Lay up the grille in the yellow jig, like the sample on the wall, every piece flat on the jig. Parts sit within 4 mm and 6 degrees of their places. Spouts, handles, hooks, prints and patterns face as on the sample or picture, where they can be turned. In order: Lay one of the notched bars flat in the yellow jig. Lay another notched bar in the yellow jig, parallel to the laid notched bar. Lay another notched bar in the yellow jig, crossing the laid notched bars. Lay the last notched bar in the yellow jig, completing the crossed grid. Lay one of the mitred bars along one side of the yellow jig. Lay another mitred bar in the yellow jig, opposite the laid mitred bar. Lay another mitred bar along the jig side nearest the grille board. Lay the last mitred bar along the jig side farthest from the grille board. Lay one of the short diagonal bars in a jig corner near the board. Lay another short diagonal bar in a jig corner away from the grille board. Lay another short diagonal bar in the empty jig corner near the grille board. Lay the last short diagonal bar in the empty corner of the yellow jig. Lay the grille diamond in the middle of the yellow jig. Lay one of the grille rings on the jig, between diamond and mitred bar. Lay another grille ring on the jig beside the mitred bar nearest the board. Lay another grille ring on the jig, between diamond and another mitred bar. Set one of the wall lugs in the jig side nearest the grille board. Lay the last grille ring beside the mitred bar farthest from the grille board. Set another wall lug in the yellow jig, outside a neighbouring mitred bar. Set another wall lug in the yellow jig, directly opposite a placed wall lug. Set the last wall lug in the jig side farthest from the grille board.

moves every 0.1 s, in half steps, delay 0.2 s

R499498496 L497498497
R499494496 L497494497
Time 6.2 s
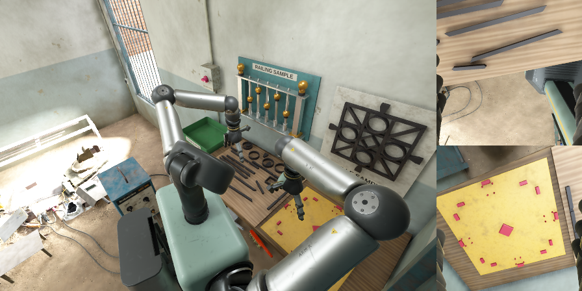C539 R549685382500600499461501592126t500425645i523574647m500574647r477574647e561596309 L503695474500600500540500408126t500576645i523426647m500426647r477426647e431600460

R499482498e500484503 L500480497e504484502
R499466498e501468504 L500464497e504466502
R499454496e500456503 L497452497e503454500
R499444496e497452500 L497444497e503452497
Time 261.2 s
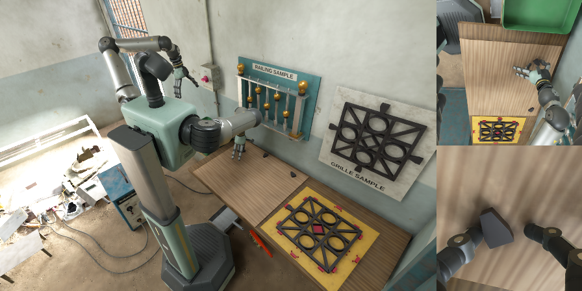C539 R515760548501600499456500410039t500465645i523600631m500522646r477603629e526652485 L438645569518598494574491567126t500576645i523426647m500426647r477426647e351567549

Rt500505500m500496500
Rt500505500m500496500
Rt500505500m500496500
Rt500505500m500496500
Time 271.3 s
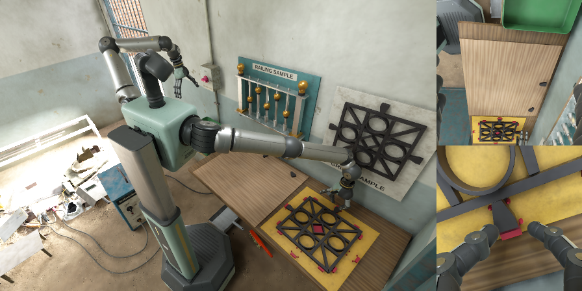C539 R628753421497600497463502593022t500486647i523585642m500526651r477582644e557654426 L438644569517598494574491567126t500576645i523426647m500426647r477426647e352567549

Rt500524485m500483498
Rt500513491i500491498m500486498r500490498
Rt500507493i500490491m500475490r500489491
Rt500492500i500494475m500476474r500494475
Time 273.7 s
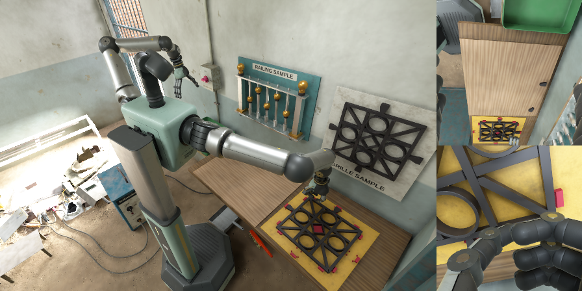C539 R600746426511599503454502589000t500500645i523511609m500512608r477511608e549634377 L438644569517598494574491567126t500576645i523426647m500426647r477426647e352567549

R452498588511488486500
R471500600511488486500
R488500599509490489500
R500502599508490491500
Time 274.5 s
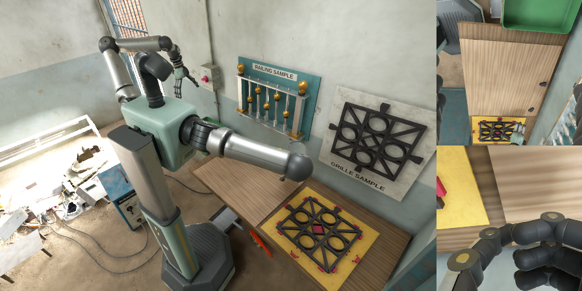C539 R585747463527594519441501581000t500500645i523511609m500512608r477511608e553641385 L438645569517598494574491567126t500576645i523426647m500426647r477426647e352567549

R517514579507494493500
R513516562506496494500
R509518539503498495500
R505516519
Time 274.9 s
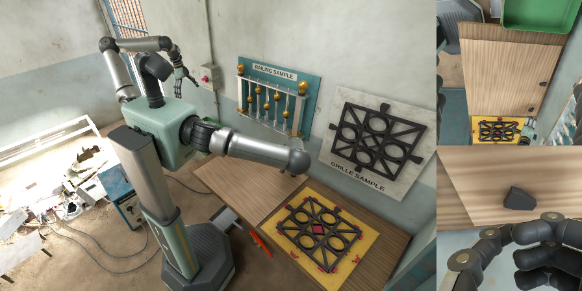C539 R590749483532591525437501577000t500500645i523511609m500512608r477511608e556647398 L438645569517598494574491567126t500576645i523426647m500426647r477426647e352567549

R500516504
R498508499
hold
hold
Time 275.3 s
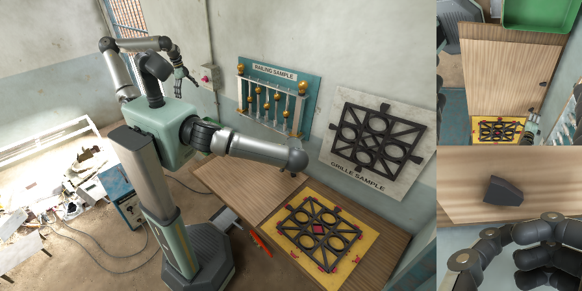C539 R592753489533590526436501577000t500500645i523511609m500512608r477511608e556650403 L438645569518598494574491567126t500576645i523426647m500426647r477426647e352567549

hold
hold
R498498499
R499500497
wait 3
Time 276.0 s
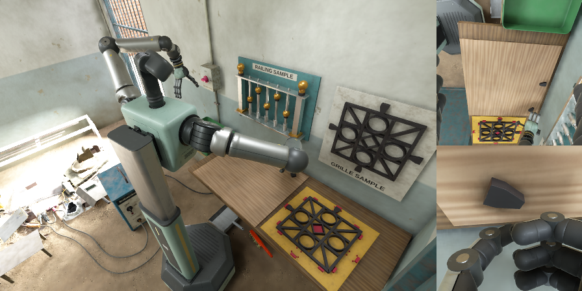C539 R592754488533590527436501577000t500500645i523511609m500512608r477511608e556651403 L438645569518598494574491567126t500576645i523426647m500426647r477426647e352567549

R500498500
R503502502
R506504506500498500500
R505506503
R503506502
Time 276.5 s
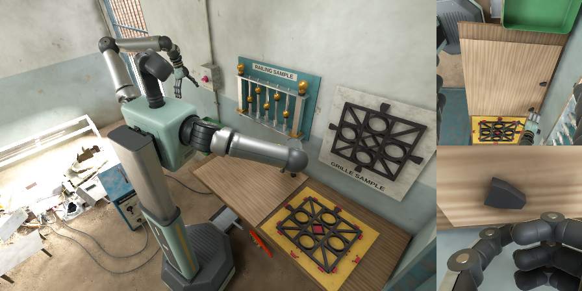C539 R592755489533591527436501577000t500500645i523511609m500512608r477511608e556651404 L438644569518598494574491567126t500576645i523426647m500426647r477426647e352567549

R501508503
R500510500
R498510499
R498510499
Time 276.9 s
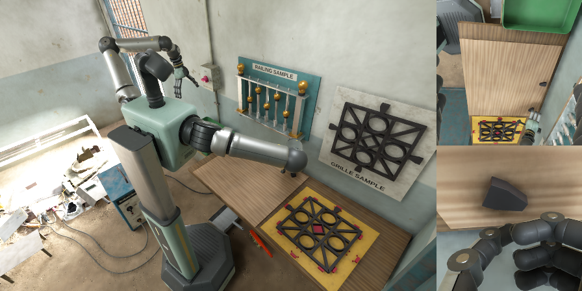C539 R593757490533591527435501576000t500500645i523511609m500512608r477511608e556652405 L438645569518598494574491567126t500576645i523426647m500426647r477426647e352567549

R498510499
R498510499
R498508499
R497506498
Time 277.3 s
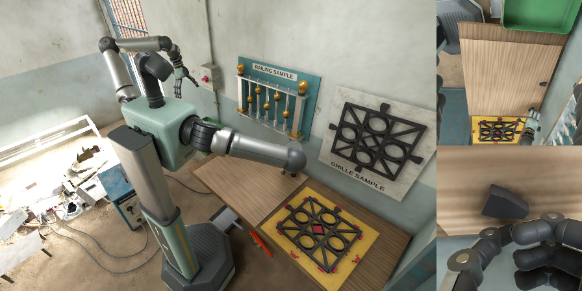C539 R593759489533591527435501576000t500500645i523511609m500512608r477511608e556653406 L438645569518598494574491567126t500576645i523426647m500426647r477426647e352567549

hold
hold
hold
hold
hold
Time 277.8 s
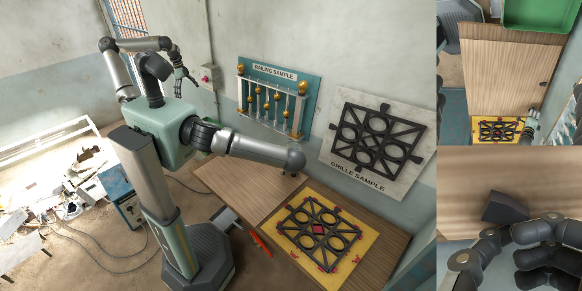C539 R593761489533591527435501576000t500500645i523511609m500512608r477511608e556654407 L438645569518598494574491567126t500576645i523426647m500426647r477426647e352567549

R495500497
R491500492
R482500484
R476500478
R469500474
R464500471
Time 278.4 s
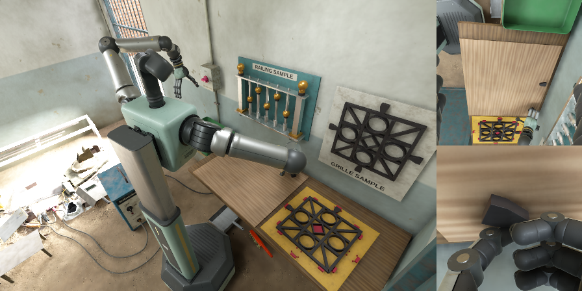C539 R592761488533591527435501576000t500500645i523511609m500512608r477511608e556654405 L438645569518598494574491567126t500576645i523426647m500426647r477426647e352567549

R463500468e498488477
R464500471
R467500473
R473500476
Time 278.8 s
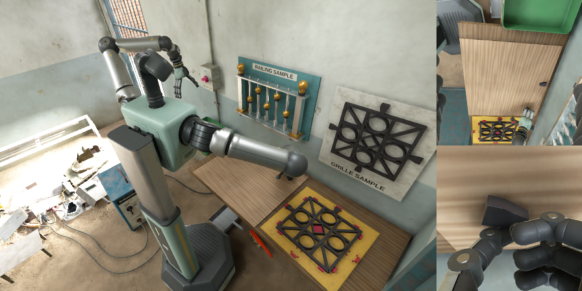C539 R585761482533590527435501576000t500500645i523511609m500512608r477511608e555652399 L438644569518598494574491567126t500576645i523426647m500426647r477426647e352567549

R480500483
R486500489
R494496494
R500490500
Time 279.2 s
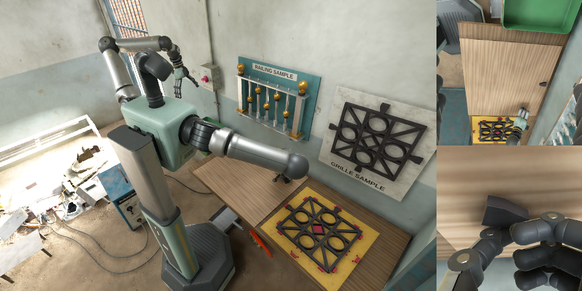C539 R579761478533590527435501576000t500500645i523511609m500512608r477511608e554650395 L438645569518598494574491567126t500576645i523426647m500426647r477426647e352567549

R502478501
R500468500
R497462498
R495462497
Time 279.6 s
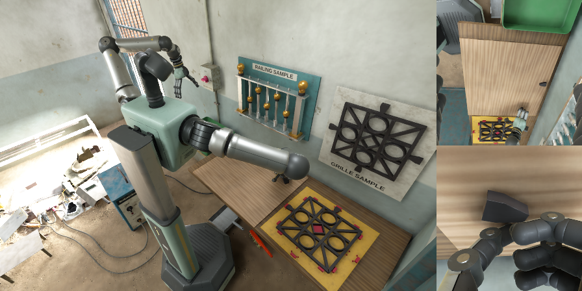C539 R579759477533591527435501576000t500500645i523511609m500512608r477511608e554649394 L438645569517598494574491567126t500576645i523426647m500426647r477426647e352567549

R497474498
hold
R498498499
hold
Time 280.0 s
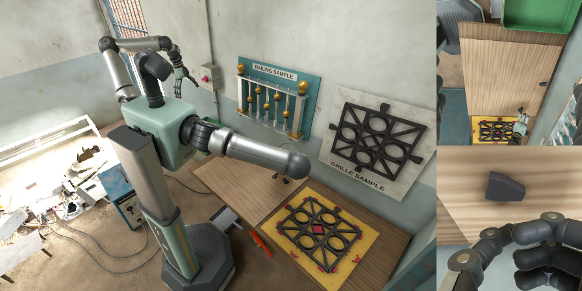C539 R579752477533590527435501576000t500500645i523511609m500512608r477511608e554646391 L438644569518598494574491567126t500576645i523426647m500426647r477426647e352567549

Rm500500501r500500501
Rt500489504i500506513m500503511r500506513
Rt500466508i500533533m500520531r500533533
Rt500448506i500568531m500546538r500568531
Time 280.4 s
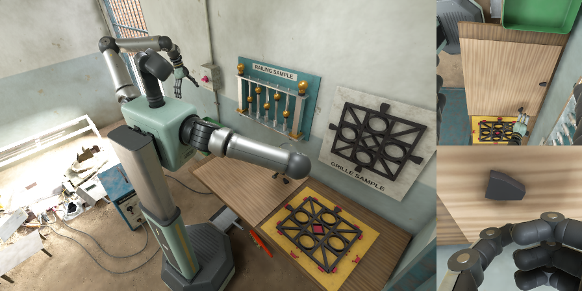C539 R579752477533591527435501576000t500500645i523511609m500512609r477511609e554646391 L438645569517598494574491567126t500576645i523426647m500426647r477426647e352567549

Rt500442500i500578512m500556527r500578512
Rt500455496i500562490m500541510r500562490
Rt500469494i500533485r500532485
Rt500480493i500513491m500509498r500513491
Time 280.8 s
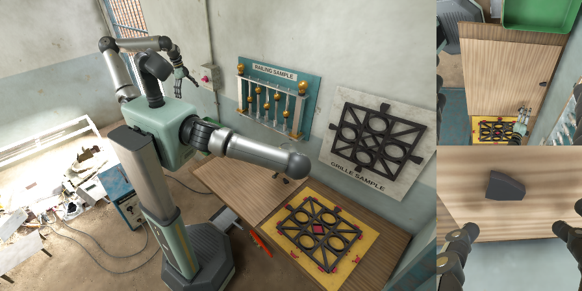C539 R579752477533591527435501576091t500451653i523581642m500560649r477581642e554646391 L438645569518598494574491567126t500576645i523426647m500426647r477426647e352567549

Ri500505496r500506495
R498496499t500495497i500502498m500500499r500503498
R498492499500496500500t500502498m500494499
R498488499497490501500t500507499m500491500
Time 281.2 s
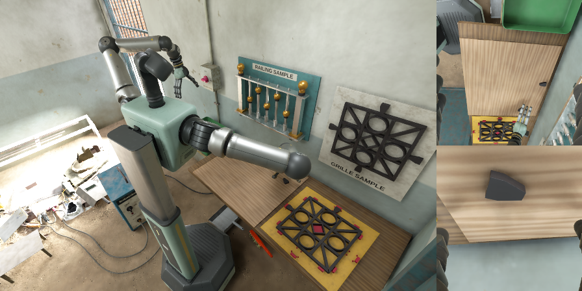C539 R579752477533591527435501576126t500427646i523601630m500573647r477602630e554646391 L438645569518598494574491567126t500576645i523426647m500426647r477426647e352567549

R498486496495478504500t500510500m500490500
R496488495492468509500t500510500m500490500
R497490493488458509500t500509500m500489500
R496490495485450509500t500507500m500489500
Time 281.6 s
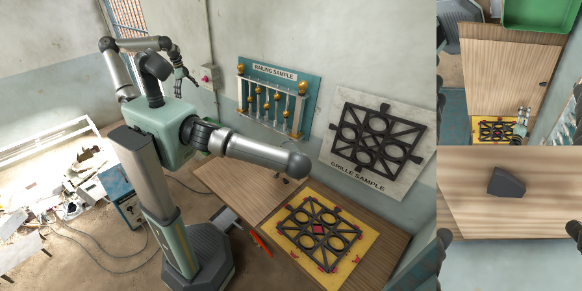C539 R578750476527592528427501568111t500434645i523603629m500563647r477603629e554645390 L438645569518598494574491567126t500576645i523426647m500426647r477426647e352567549

R494492494482444510500t500506499m500488500
R494494494480442509500t500506499m500488500
R494498494480444506500t500507499m500488500
R493500496479444503500t500508500m500489500e514498549
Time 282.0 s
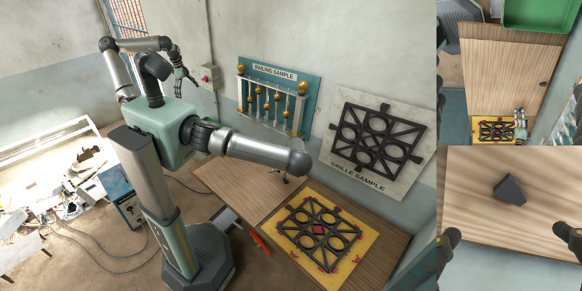C539 R577749475510597524407501536089t500442645i523603629m500549647r477603629e555643392 L438644569518598494574491567126t500576645i523426647m500426647r477426647e352567549

R493502496478444501500t500509500m500489500
R494502494479446499500t500509500m500488500
R493506496482450498500t500510500m500488500
R493508496483458497500t500509500m500495500
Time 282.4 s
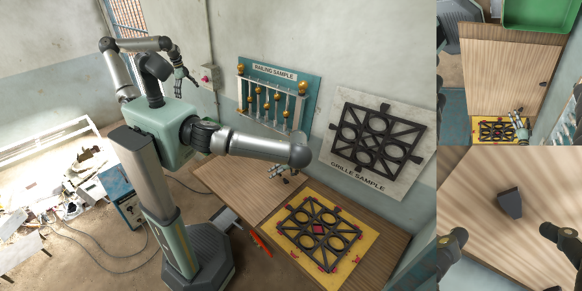C539 R576749474500599511400501494068t500450645i523603629m500536647r477603629e558643401 L438645569517598494574491567126t500576645i523426647m500426647r477426647e352567549

R493512496486468496500t500509500m500495500
R495516497490478496500t500510500m500496500
R498516499497488498500t500511500
R498516499t500512500
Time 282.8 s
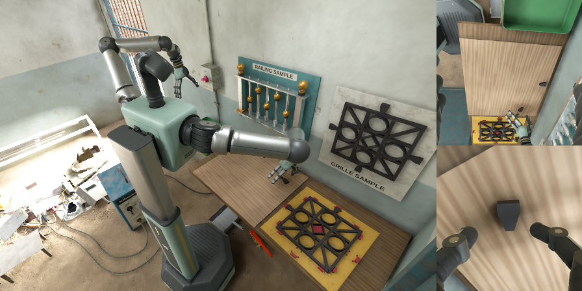C539 R575751473500600500406500466050t500460645i523603629m500528647r477603629e559644409 L438645569518598494574491567126t500576645i523426647m500426647r477426647e352567549

R497510498500500500500t500503499i500499501m500493498
R497502498t500501500i500500501m500500499
Rt500502500m500501500
Rt500503500m500499500
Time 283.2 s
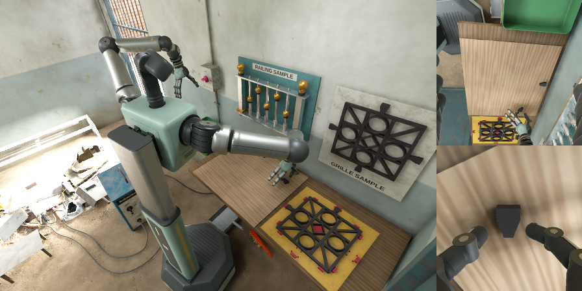C539 R575754473500600498407500462035t500469645i523602629m500522646r477603629e559646411 L438645569518598494574491567126t500576645i523426647m500426647r477426647e352567549

Rt500501500m500502501
R498500499500494500500t500503500i500501499
R500502500500488500500i500502498
R500508500500488500500m500501500
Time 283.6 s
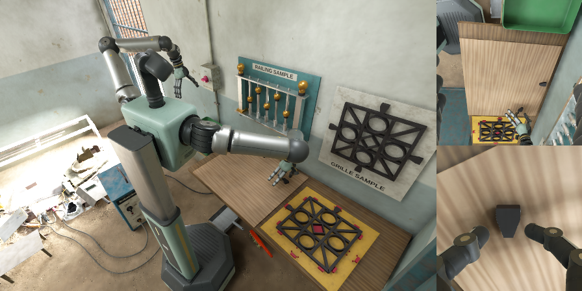C539 R575754473500600498407500462035t500471645i523601631m500523646r477603629e559646411 L438645569518598494574491567126t500576645i523426647m500426647r477426647e352567549

R498512499500492500500
R498518499
R497518501i500503497
R497514501
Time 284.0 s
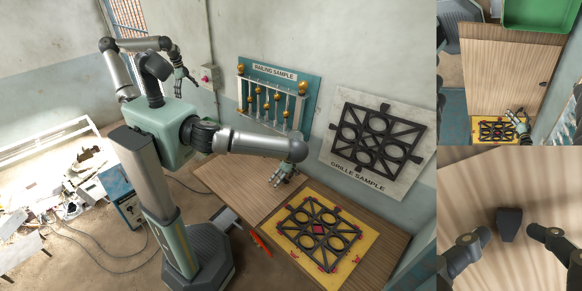C539 R575757473500600498410499455034t500473645i523601631m500525647r477603629e559646412 L438645569518598494574491567126t500576645i523426647m500426647r477426647e352567549

R498510499
hold
R498500499
hold
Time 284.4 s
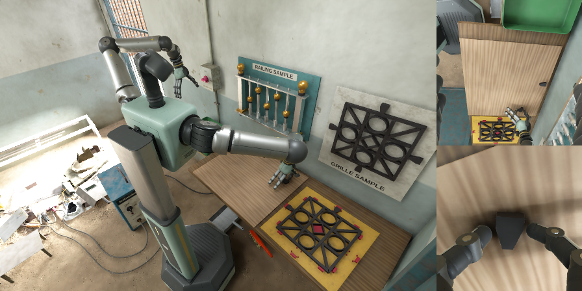C539 R575760473500600498411499455034t500473645i523601631m500525647r477603629e558648414 L438645569518598494574491567126t500576645i523426647m500426647r477426647e352567549

hold
R498500499t500504500i500502498m500497500
Rt500505500m500495500
R498500499t500505500
Rt500505500m500495500
Rt500505500m500495500
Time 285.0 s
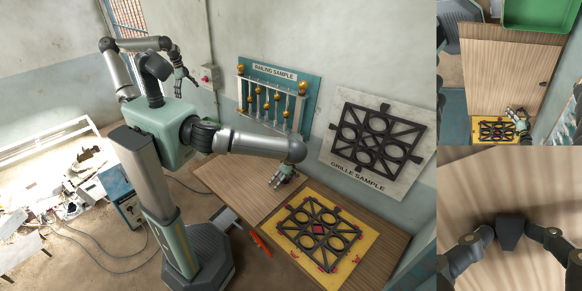C539 R575760473500600498411499455028t500476645i523600631m500522647r477603629e558648414 L438645569518598494574491567126t500576645i523426647m500426647r477426647e352567549

Rt500502500m500498500
Rt500505498i500502498m500491497r500499501
Rt500511496i500499501m500482493r500496504
Rt500516493i500495504m500476489r500493506
Ri500493505r500492506
R497490498t500516494i500493505m500477490r500493505
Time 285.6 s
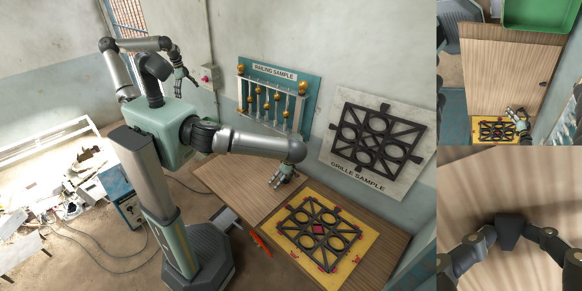C539 R575760473500600498410499455022t500479645i523599632m500519646r477602630e558648414 L438645569518598494574491567126t500576645i523426647m500426647r477426647e352567549

R497482498t500511497i500493505m500484494r500494505
R498470499t500506499i500493504m500490497r500493504
R498464496i500493504r500493504
R495462478500508500500t500508497i500495503m500488496r500493504
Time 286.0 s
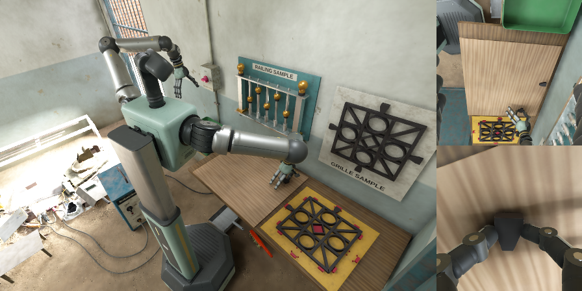C539 R575759473500600498410499455020t500480644i523592638m500518646r477593637e558648413 L438645569517598494574491567126t500576645i523426647m500426647r477426647e352567549

R492466453500516500500t500510497i500494503m500486495r500493504
R490474425500524500500t500512496m500483494r500493504
R487482407500530500500t500513495m500481492r500494503
R487488400500532500500t500514494i500496502m500478491
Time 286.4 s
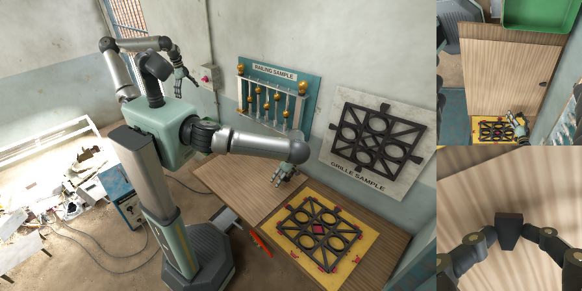C539 R575752468500600498408499461021t500479645i523584642m500518646r477585642e558644406 L438645569518598494574491567126t500576645i523426647m500426647r477426647e352567549

R485492399500532500500t500516494m500476490r500497501
R486494402500532500500t500515494i500497501
R487498400500534500500
R486498397500534500500
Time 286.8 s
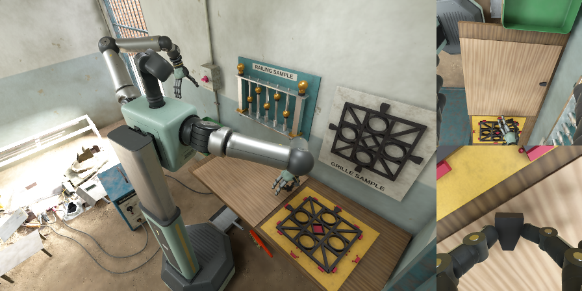C539 R572749448500600498401500483020t500480644i523579645m500518646r477579645e554639388 L438644568518598494574491567126t500576645i523426647m500426647r477426647e352567549

R485498399500532500500
R485498399500532500500
R485498399502534501500
R486498402502534501500
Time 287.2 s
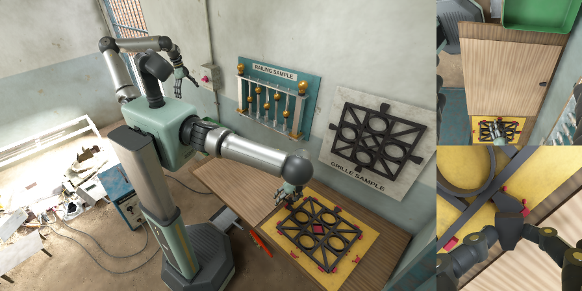C539 R570749426500600498400500508020t500480644i523578645m500518646r477578645e547632372 L438644569517598494574491567126t500576645i523426647m500426647r477426647e352567549

R485500399500532500500e458472450
R487500400500532500500
R487500400500534500500
R485502399499534502500
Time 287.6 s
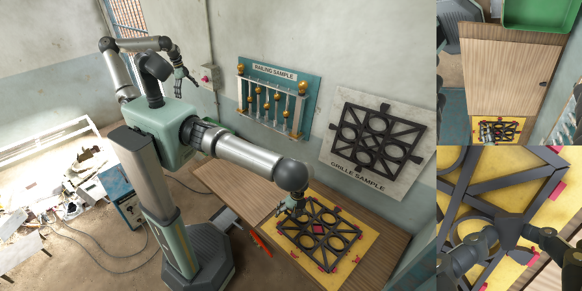C539 R567749404500600499405500532020t500480644i523578645m500518646r477578645e538624360 L438644569517598494574491567126t500576645i523426647m500426647r477426647e352567549

R486504402500532500500
R485508406500530500500
R488512417500526500500
R491516438498520499500e487500490
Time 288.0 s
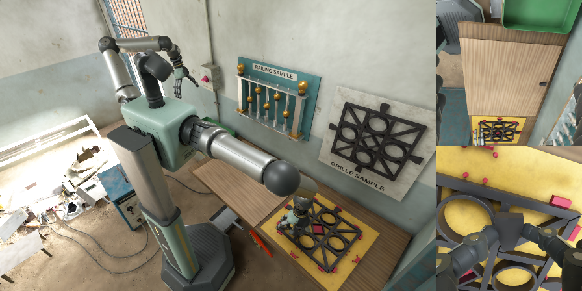C539 R564750382499600499416500555020t500480644i523578645m500518646r477578645e530618353 L438644569517598494574491567126t500576645i523426647m500426647r477426647e352567549

R493518458498514499500
R497520479500508500500
R495522492
hold
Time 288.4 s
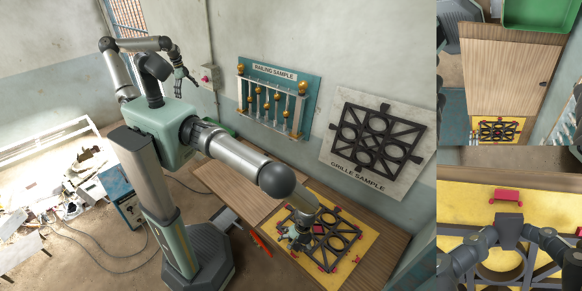C539 R562754368499600498426501567020t500480644i523578645m500518646r477578645e527617351 L438644569517598494574491567126t500576645i523426647m500426647r477426647e352567549

R497502501
hold
hold
hold
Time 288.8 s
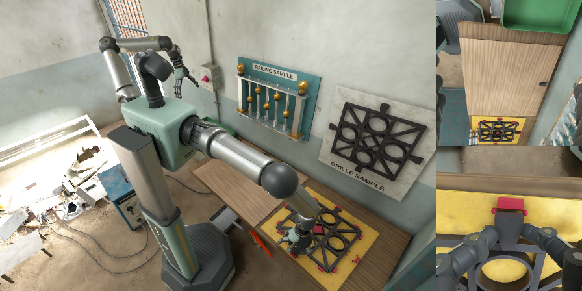C539 R562757367499600498427500568020t500480644i523578645m500518646r477578645e528619352 L438645569517598494574491567126t500576645i523426647m500426647r477426647e352567549

R500498500502504501500
R500500500502508504500
R500502500
R499502502
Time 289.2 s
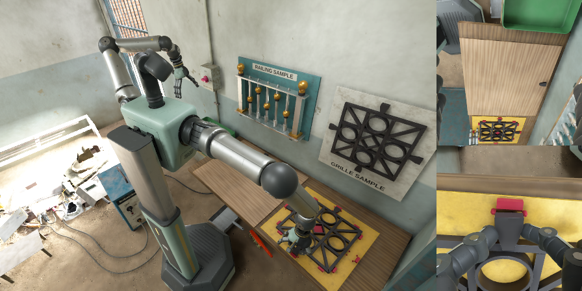C539 R562757367499600499428500569020t500480644i523578645m500518646r477578645e529619352 L438644569518598494574491567126t500576645i523426647m500426647r477426647e352567549

R499502502
R499504502
R500504500
R498504499
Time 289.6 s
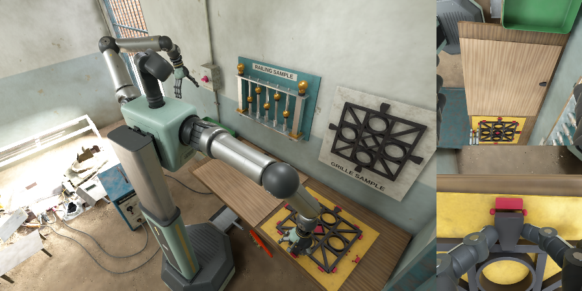C539 R563758368497600499429498571020t500480644i523578645m500518646r477578645e530620353 L438644569517598494574491567126t500576645i523426647m500426647r477426647e352567549

R497504501
R497506501
R497506501
R497506498
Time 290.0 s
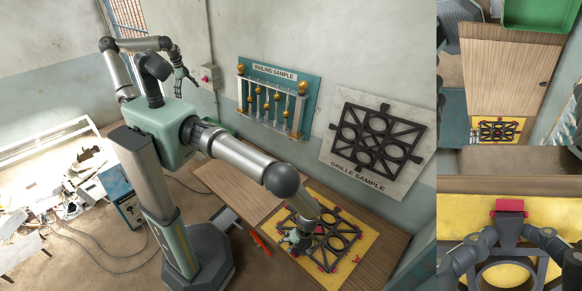C539 R563759368497600499429498571020t500480644i523578645m500518646r477578645e531621354 L438644569517598494574491567126t500576645i523426647m500426647r477426647e352567549

R497502498
hold
hold
hold
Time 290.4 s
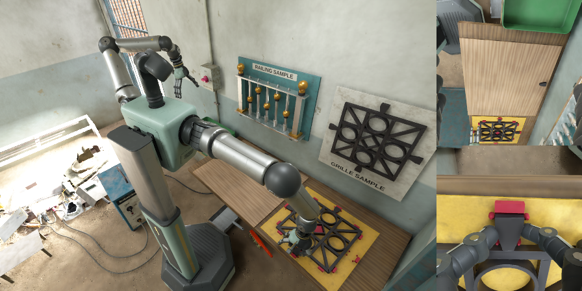C539 R563761368497600499429499571020t500481644i523578645m500518646r477578645e531621354 L438645569517598494574491567126t500576645i523426647m500426647r477426647e352567549

Rt500511496m500481492
Rt500504499m500493498
Rt500499500m500501500
hold
Rt500499500
Rt500499500m500500499
Rt500496500m500502500
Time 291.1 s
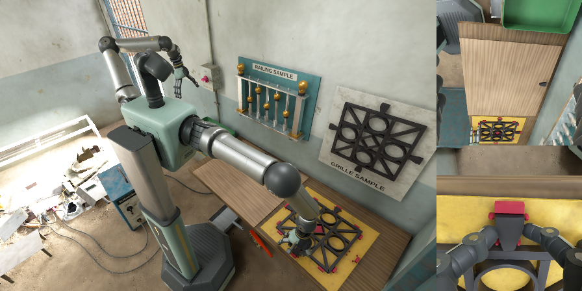C539 R563761368497600499429499571024t500479644i523578645m500521647r477578645e531621354 L438645569517598494574491567126t500576645i523426647m500426647r477426647e352567549

Rt500493500i500508496m500506500r500508496
Rt500491500i500514492r500516491
Rt500491501i500514492m500504500r500517490
Rt500493501i500513492m500501500r500516490
Rt500494501i500510493r500511492
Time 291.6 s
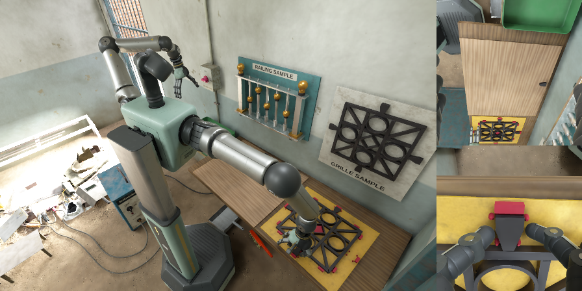C539 R563761368497600499429499571032t500475644i523583642m500525647r477584642e531621354 L438645569517598494574491567126t500576645i523426647m500426647r477426647e352567549

R498496499i500508494r500507494
R498490499t500497501i500507494r500504496
R498482499t500501500i500505496
R497474501t500504500
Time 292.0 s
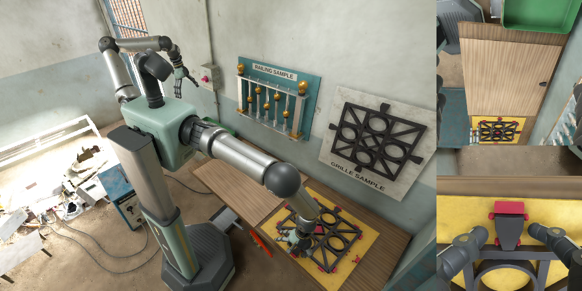C539 R563760368497600499429499571040t500469645i523597633m500526647r477600631e531621354 L438645569517598494574491567126t500576645i523426647m500426647r477426647e352567549

R497470501i500502499
R497472498
R497478501t500502500
R497486501
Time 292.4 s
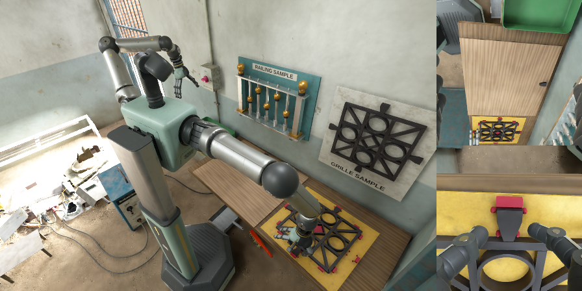C539 R563756368497600499429499571038t500470645i523603629m500526647r477602629e529618352 L438644569517598494574491567126t500576645i523426647m500426647r477426647e352567549

hold
hold
hold
Rt500504501i500496504m500499501r500496504
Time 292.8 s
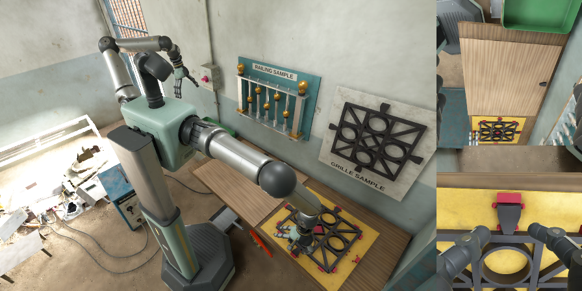C539 R563753368497600499429498571037t500472645i523603629m500526647r477602629e527617351 L438644569517598494574491567126t500576645i523426647m500426647r477426647e352567549

Rt500520502i500480515m500500505r500480515
Rt500541499i500444527m500489507r500442527
Rt500558488i500422524m500484507r500420524
Rt500551484i500428514m500483504r500426513
Ri500451502
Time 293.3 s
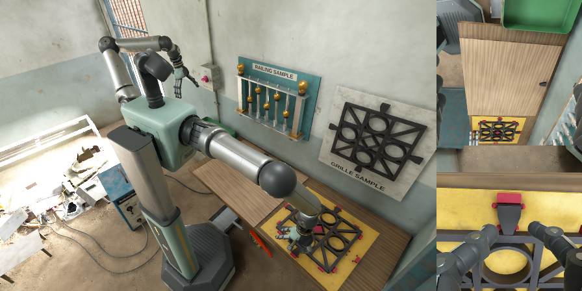C539 R563753368497600499429498571023t500486648i523585643m500526651r477584643e527617351 L438644569517598494574491567126t500576645i523426647m500426647r477426647e352567549

Rm500483498
Rt500511493i500490498m500487498r500491498
Rt500507494i500488491m500474489r500490491
Rt500492500i500494476m500477474r500494475
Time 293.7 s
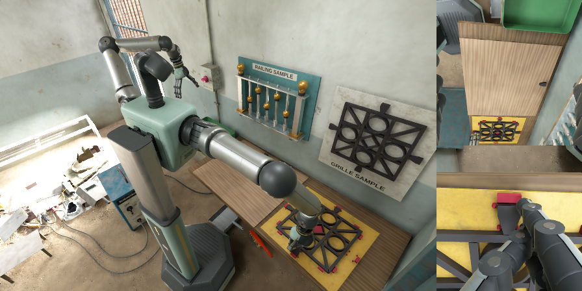C539 R563753368497600499429498571000t500519644i523514657m500529658r477513656e527617351 L438644569517598494574491567126t500576645i523426647m500426647r477426647e352567549

Rt500485499i500501459m500480458r500498460
Rt500483500i500508464m500487457r500508462
Rt500484502i500510478m500487465r500511476
Rt500494499m500495481
